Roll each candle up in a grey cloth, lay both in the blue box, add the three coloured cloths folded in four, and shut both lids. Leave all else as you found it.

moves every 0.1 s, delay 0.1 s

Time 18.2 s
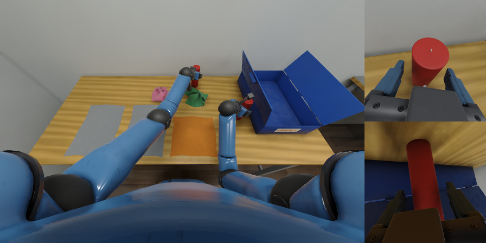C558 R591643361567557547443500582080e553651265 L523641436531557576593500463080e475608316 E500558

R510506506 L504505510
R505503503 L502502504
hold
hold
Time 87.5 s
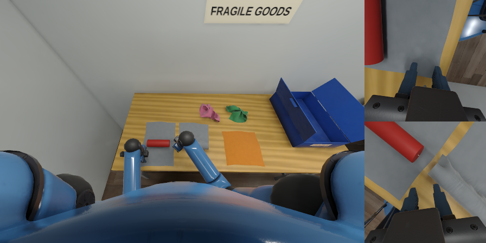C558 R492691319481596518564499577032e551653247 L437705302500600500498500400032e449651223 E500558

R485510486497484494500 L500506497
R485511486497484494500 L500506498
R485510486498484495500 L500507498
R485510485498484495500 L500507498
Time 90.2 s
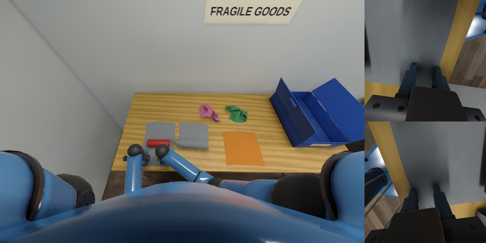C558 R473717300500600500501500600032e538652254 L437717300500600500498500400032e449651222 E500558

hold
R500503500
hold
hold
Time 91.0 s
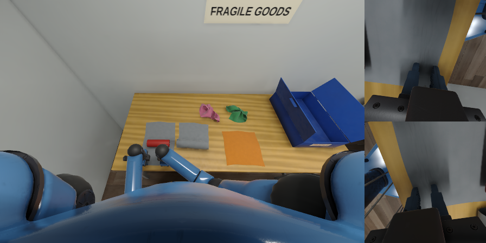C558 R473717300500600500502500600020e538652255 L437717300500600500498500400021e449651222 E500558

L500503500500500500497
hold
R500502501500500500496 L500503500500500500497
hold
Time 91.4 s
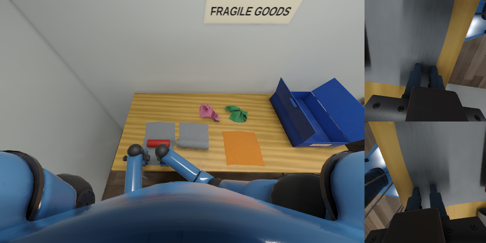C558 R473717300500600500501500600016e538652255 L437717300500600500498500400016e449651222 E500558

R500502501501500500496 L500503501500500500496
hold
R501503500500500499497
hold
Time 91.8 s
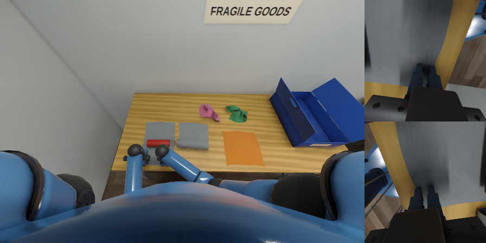C558 R473717300500600500501500600009e538652254 L437717300500600500498500400013e449651222 E500558

R501503501500500500495 L500503500500500500494
R501503501500500500495 L500503500500500500494
L500503501501500500495
hold
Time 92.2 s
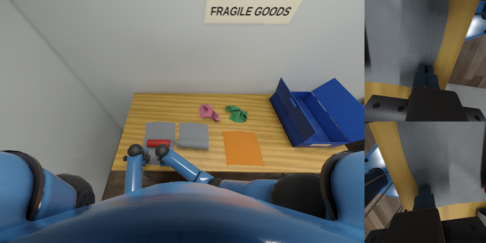C558 R473717300500600500501500600000e538652255 L437717300500600500498500400005e449651222 E500558

hold
R501504500
hold
hold
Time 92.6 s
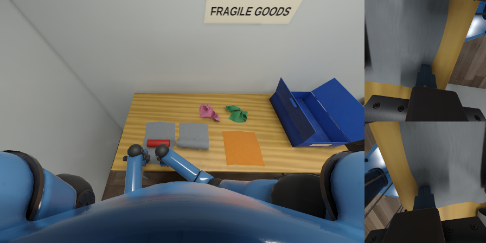C558 R473717300500600500501500600000e538652255 L437717300500600501498501400000e449651222 E500558

hold
hold
hold
R501503500
hold
R501504500 L500504500
hold
L500503500
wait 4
R501503500
hold
R501504500
hold
hold
hold
L500504500
hold
L500503500
hold
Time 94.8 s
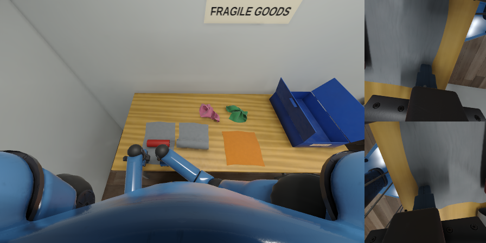C558 R473717300500600500501500600000e538652254 L437717300500600501498501400000e449651221 E500558

hold
R501503500
hold
hold
R501504500
hold
hold
hold
L500504500
hold
L500503500
hold
hold
R501503500
hold
hold
R501504500
hold
hold
L500504500
hold
L500503500
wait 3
R501503500
hold
R501504500
hold
hold
R501502500 L499502500
R501500501 L499500500499500499500
R501498501 L500497501
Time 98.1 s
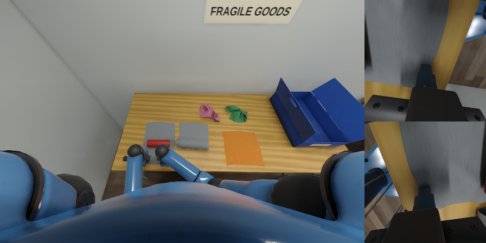C558 R473716300500600500501500600000e538652254 L437717300500600501498501400000e449651221 E500558

R500495501500500500540 L500495501499499500540
R500495503500500500540 L500495502500499500540
R501496505500500500540 L500496504500500500540
R501498506500500500540 L500497506500500500540
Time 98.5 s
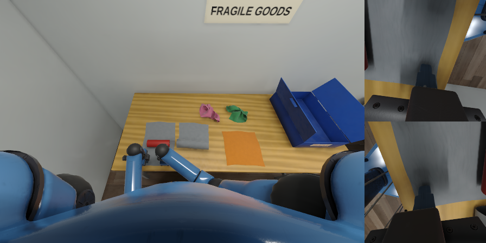C558 R473715301500600500501500600000e538652254 L437715300501600500499500400000e449651222 E500558

R500498506500500500540 L500498507500500500540
R499499505 L500498506500500500531
R500499503 L500499504
hold
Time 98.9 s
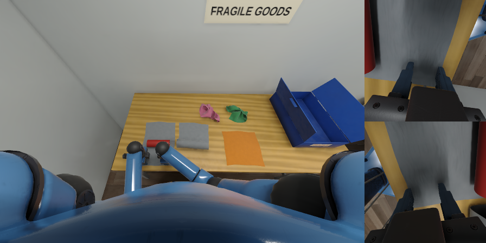C558 R473714303500600500501500600054e537651255 L437714303501600500499500400052e449652224 E500558

R500500500
R500500500
hold
hold
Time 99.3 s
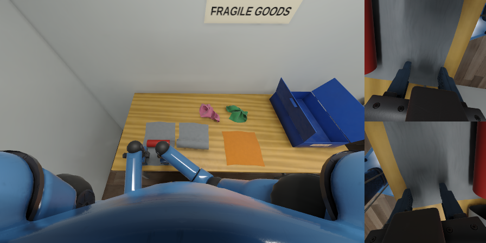C558 R473714304500600500501500600054e537651256 L437714303501600500499500400054e449652225 E500558

R500502500 L500502500
R500504500500499500500 L500504501
R500505500 L500505501500501501500
R500504501 L501505501
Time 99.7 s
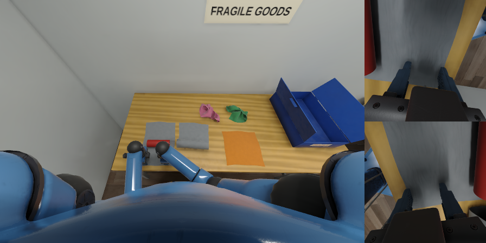C558 R473715304500600500501500600054e537651256 L437715304501600499499499400054e449652225 E500558

R500502501
R500501500 L500501500
hold
hold
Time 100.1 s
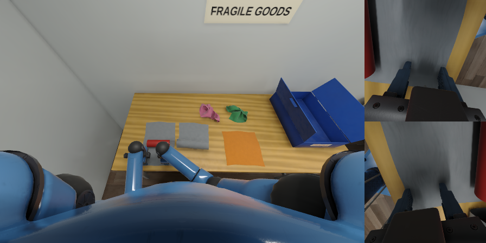C558 R473716304500600500501500600054e537651256 L437716304500600500498500400054e448652225 E500558

hold
R500501500 L500501500
R500502500 L500502500
L500503500
R500502500 L500504500
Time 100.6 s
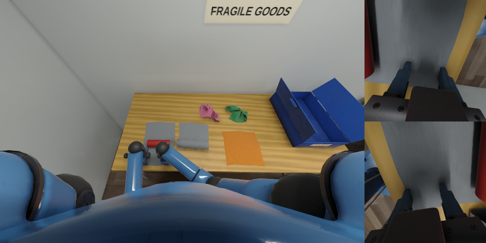C558 R473716304500600500501500600054e537651256 L437717304500600500498500400054e448652225 E500558

hold
R500502500500500500493 L500503500500500500493
hold
hold
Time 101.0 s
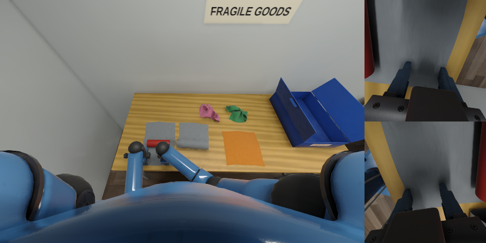C558 R473717304500600500500500600054e537651256 L437717304500600500498500400054e448652225 E500558

L500504500500500500504
L500503500500500500508
L500503499500500500497
R500503501500500499493 L500503500500500500493
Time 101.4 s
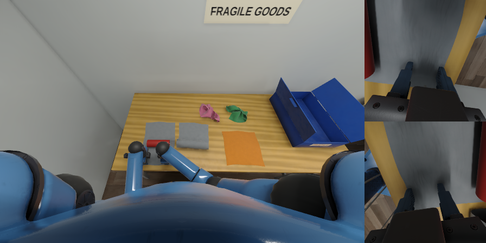C558 R473717304500600500500500600047e537651256 L437717304500600500498500400048e448652226 E500558

hold
R500502500 L500503500500500500497
hold
R500502501500500500493 L500504500500500500495
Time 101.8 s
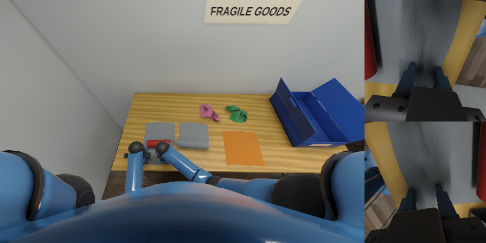C558 R473717304500600500500500600040e536651257 L437717304500600500498500400038e448652225 E500558

hold
L500503500
R501503500
R501503500501500500493 L499503500500500500493
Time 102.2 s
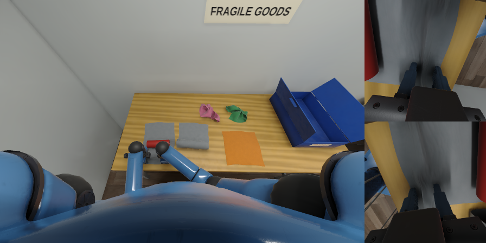C558 R473717304500600499500501600033e536651257 L437717304500600500498500400033e448652226 E500558

hold
R500502501
hold
hold
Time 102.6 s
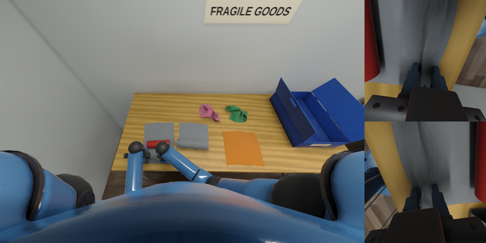C558 R473717304500600500500500600026e537651256 L437717304500600500498500400027e448652225 E500558

R501503500
hold
L500504500
hold
L500503499
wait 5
L500504500
hold
L500503500
hold
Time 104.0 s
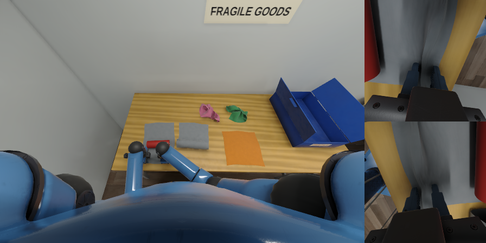C558 R473717304500600500500500600026e537651256 L437717304500600500498500400026e448652225 E500558

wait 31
R500503500500500500493 L500504500500500500493
hold
L500503500
R501503501500500499504
L499503500500500500497
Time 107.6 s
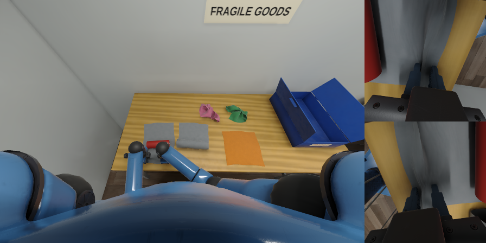C558 R473717304500600500500500600020e537651256 L437717304500600500498500400020e448652225 E500558

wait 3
R500503500500500500497
R500503500500500500509 L500504500
L500503500500500500503
hold
hold
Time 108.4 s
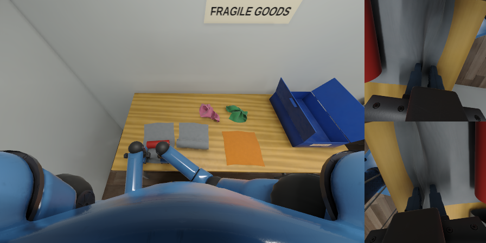C558 R473717304500600500500500600019e537651257 L437717304500600500498500400017e448652225 E500558

L500504500
L500504500500500500503
L499503499500500500497
hold
L500504500
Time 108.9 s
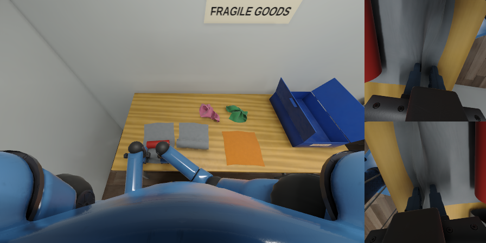C558 R473717304500600500500500600019e537651256 L437717304500600500498500400020e448652225 E500558

L500504500500500500490
L500503500
L500503500500500500509
hold
hold
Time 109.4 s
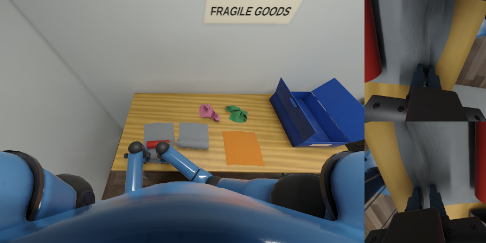C558 R473717304500600500500500600019e537651256 L437717304500600500498500400010e448652225 E500558

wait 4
L499504499
hold
hold
L500503499
hold
hold
hold
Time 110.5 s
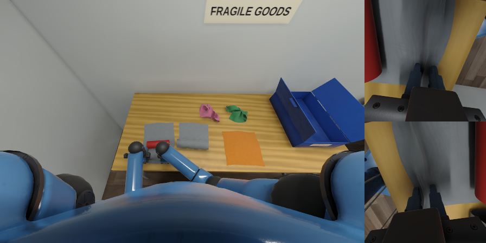C558 R473717304500600499500501600019e537651256 L437717304500600500498500400019e448652225 E500558

R500502500
L499504499
R500503500
hold
L500503499
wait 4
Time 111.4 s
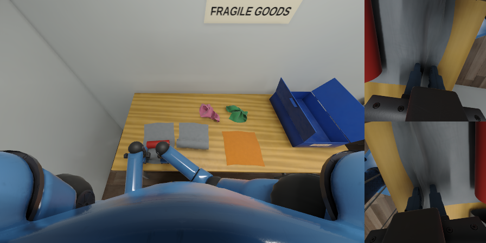C558 R473717304500600500500500600019e537651256 L437717304500600500498500400019e448652225 E500558

L499504500
hold
hold
L500503499
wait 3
R501502500500500500493 L499504500500500500493
hold
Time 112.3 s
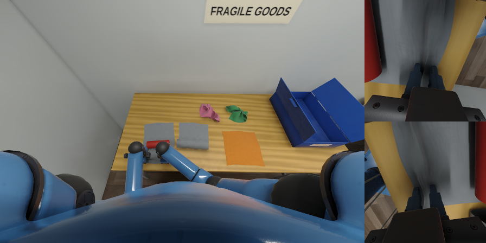C558 R473717304500600500500500600019e537651256 L437717304500600500498500400019e448652225 E500558

R500503500
hold
L500503500
hold
L500504500
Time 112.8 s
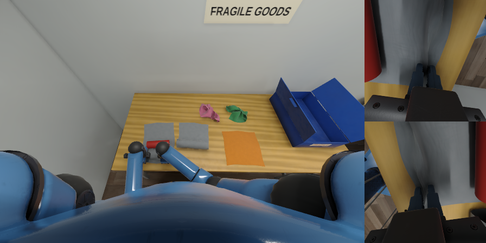C558 R473717304500600500500500600013e537651256 L437717304500600500498500400012e448652225 E500558

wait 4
L500503500
hold
hold
L500504500
hold
hold
hold
L500503500
hold
L500504500
hold
hold
hold
L500503500
hold
hold
L500504500
hold
hold
hold
L500503500
hold
L500504500
hold
hold
hold
L500503500
hold
hold
L500504500
R500502501
hold
R500503500
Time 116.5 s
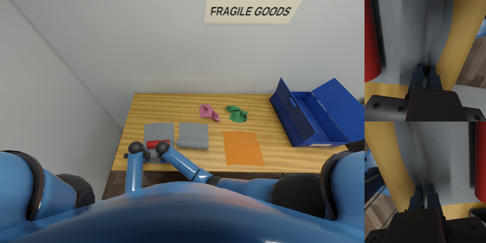C558 R473717304500600500500500600012e537651256 L437717304500600500498500400012e448652225 E500558

L500503500
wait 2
L500504500
hold
R500504501
R500504501500500500494 L500503500500500500494
R500503500500500500494 L500504500500500500494
R500503500500500500494 L500504500500500500494
hold
R500504501500500500495
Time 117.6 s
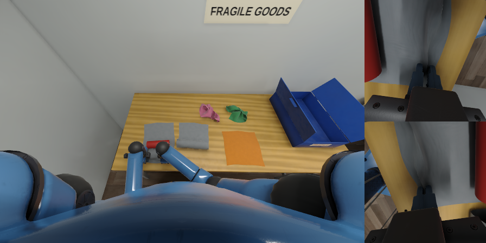C558 R473717304500600500500500600004e537651257 L437717304500600500498500400012e448652225 E500558

L500503499
R501503500
L499504500
hold
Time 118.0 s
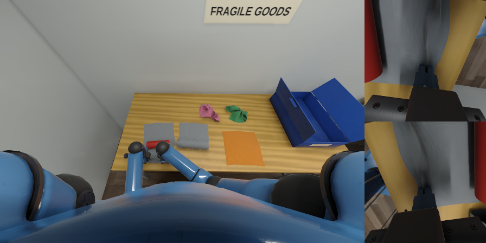C558 R473717304500600500500500600002e537651256 L437717304500600500498500400003e448652225 E500558

R501504500
hold
L500503500
hold
hold
R501503500 L499504499
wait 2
R501504500
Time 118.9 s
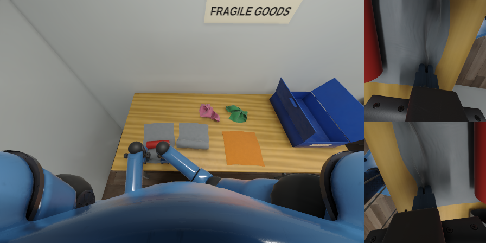C558 R473717304499600500500500600002e537651256 L437717304500600500499500400003e448652225 E500558

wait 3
L500503500499500500500
R501503500
L499504499
hold
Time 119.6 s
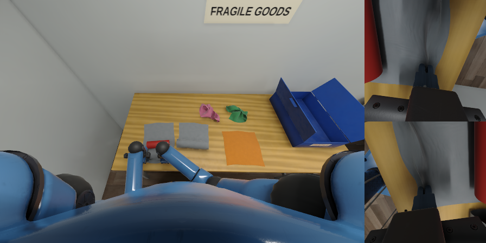C558 R473717304500600500500500600002e537651256 L437717304500600500499500400003e448652226 E500558

R501504500
hold
hold
hold
hold
R501503500
hold
hold
R501504500
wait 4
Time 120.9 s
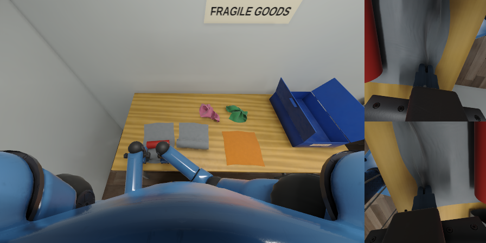C558 R473717304500600500500500600002e537651256 L437717304500600500499500400003e448652225 E500558

R501503500
hold
hold
R501504500
hold
hold
hold
hold
R501503500
hold
hold
R501504500
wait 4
R501503500
hold
R501504500
hold
L500503500
hold
hold
R501500501500499499500 L499500501500498500500
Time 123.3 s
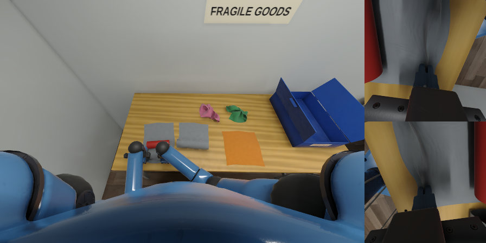C558 R473717304500600500500500600002e537651256 L437717304500600500499500400003e448652226 E500558

R501496503500498499500 L499495503500497500500
R500490505501497500500 L499489505501496500495
R500485506502497500500 L499486505
R500484505 L500485505502498500500
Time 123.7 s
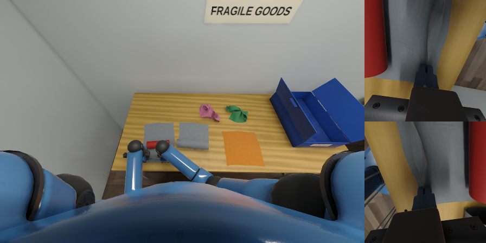C558 R473714305500600501497499600002e537651256 L437714305500600501503501400002e448652225 E500558

R500484506502500500500 L500484506
R500485507 L500485507501500500500
R500485509501500500500 L500487508501500500500
R500486510 L499488509
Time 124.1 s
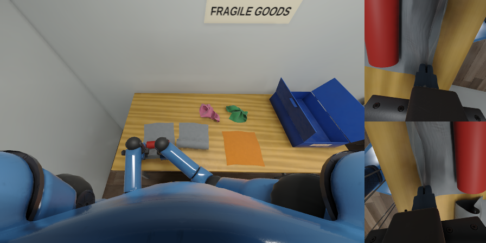C558 R473707308500600503496497600002e536651257 L437707308500600503504503400002e448652227 E500558

R499487511 L499488510
R499488512 L500489511
R500489512 L500490511
R500490513 L499491512
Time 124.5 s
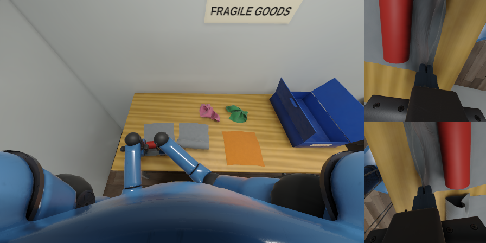C558 R473701313500600503496497600002e534650260 L437702313500600503504503400002e447653231 E500558

R500491514 L499492512
R499493515499500499500 L500493513499500500500
R499495515498500499500 L500495514498500500500
R500496516498500500500 L499496515497500500500
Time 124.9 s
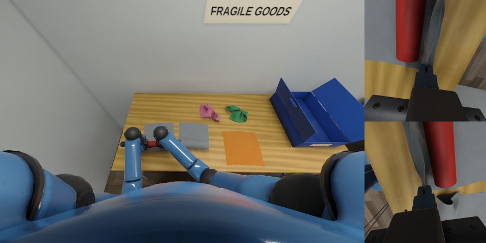C558 R473697320501600502496498600002e531648264 L437699318500600502504502400002e447653238 E500558

R500498516497500500500 L499498514497500500500
R499500516497500500500 L499500514497500500500
R499502515496500500500 L499501514496500500500
R500504514496500500500 L500502514496500500500
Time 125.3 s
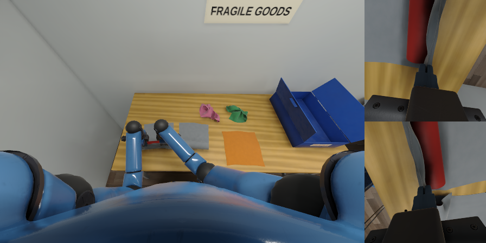C558 R472697326501600497496503600002e528646270 L436698324500600497504497400002e445653247 E500558

R500505515495500500500 L500504514495500500500
R499506514495500500500 L499506514495500500500
R500507513495500500500 L499507514495500500500
R500509512495500500500 L500507513495500500500
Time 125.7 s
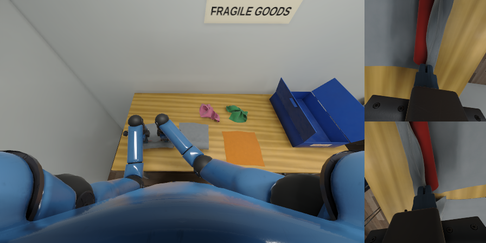C558 R472699333501599489496511599002e524642277 L436700331500599489504489401002e444652257 E500558

R500509513495500500500 L500507513495500500500
R500509513495500499500 L499508513495500500500
R499509513495500500500 L499507512495500500500
R499507510496500500500 L499506510496500500500
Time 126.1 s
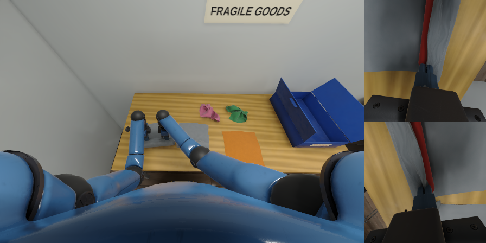C558 R472703339501598481497519598002e520636286 L436704337501598481504481402002e443650267 E500558

R500506506497500500500 L500504507497500500500
hold
hold
L500502499
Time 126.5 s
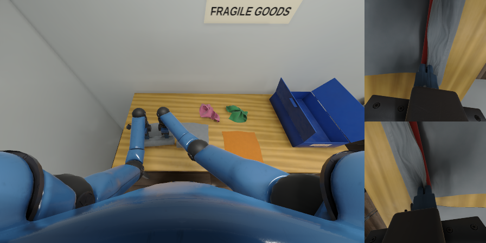C558 R472704342501597477496523597002e518631292 L436705339501597478504478403002e443648273 E500558

hold
R501505499500500499522 L500502499500500500522
R501505500 L499502501
R500504502501500500500 L499502503
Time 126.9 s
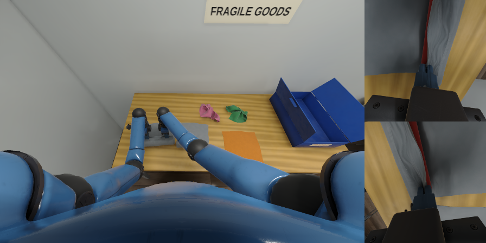C558 R472704342501597477497523597002e517630292 L436705340501597478504478403003e443648273 E500558

R501504503 L500501504
R501503503501499500500 L500500504501500500500
R500502502 L500499504
R500501503501500500500 L500499504501500500500
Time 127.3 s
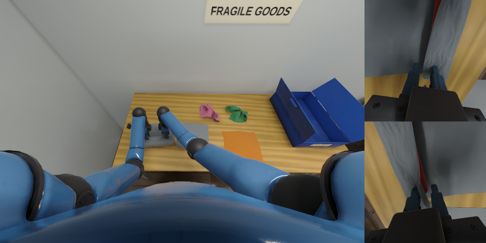C558 R472704343501597478496522597024e517629293 L436705341501598478504478403024e443648274 E500558

R501501503502500500500 L500499504
R501501503 L501499504
hold
R500500501
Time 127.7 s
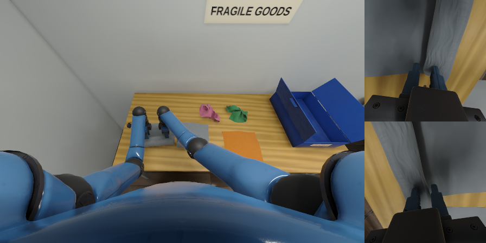C558 R472704345501598479496521598024e517629293 L436705343501598479504479402024e443647275 E500558

R500500500
hold
hold
R500499502501500500500 L499499503502500500500
